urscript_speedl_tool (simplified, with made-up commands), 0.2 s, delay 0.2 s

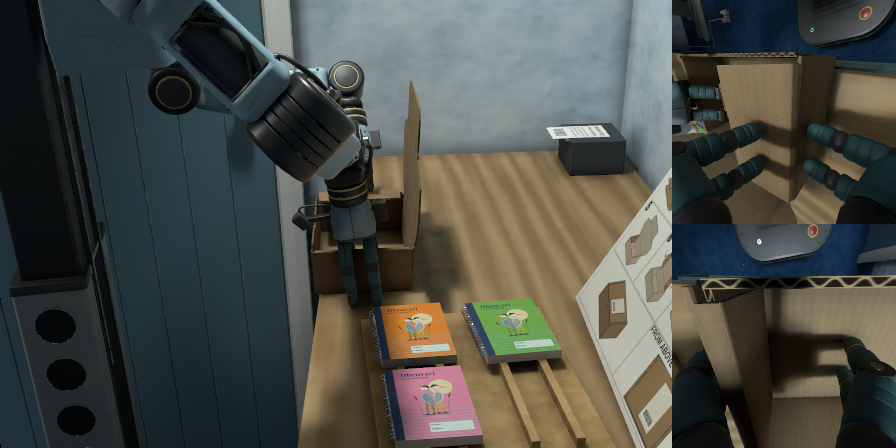R 13 595 1135, 13 99 1, 2 -2 100, 112, tips 18 -66 131, 19 66 131, -19 66 131, -19 -66 131. L 14 543 1325, 7 79 -60, 2 60 80, 36, tips 19 27 111, 19 -26 110, -19 -26 111, -19 26 111. Base. Camera 610, -2 40 91, 100 5 0

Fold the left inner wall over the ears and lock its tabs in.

right: speedl(in_tool([0.000, 0.000, 0.000, 0.00, 0.00, 0.00]), a=5)
right: rq_move(24)
right: set_thumb([0.000, 0.000, 0.000])
right: set_index([0.000, 0.000, 0.000])
right: set_middle([0.000, 0.000, 0.000])
right: set_ring([0.000, 0.000, 0.000])
left: speedl(in_tool([0.002, 0.022, 0.028, -0.71, -0.02, 0.08]), a=5)
left: rq_move(167)
left: set_thumb([0.000, 0.000, 0.000])
left: set_index([0.000, 0.000, 0.000])
left: set_middle([0.000, 0.000, 0.000])
left: set_ring([0.000, 0.000, 0.000])
set_base([0.000, 0.000, 0.00])
